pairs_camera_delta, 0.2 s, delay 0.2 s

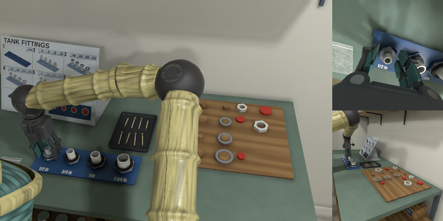R -408 137 1079, 1 74 67, 99 9 -11, 51. Base. Camera 869, -1 -74 -67

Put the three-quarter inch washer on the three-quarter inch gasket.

position x=+4 y=-21 z=-17 grip=+9 | base forward=+0 left=+0 turn_left=+0.0
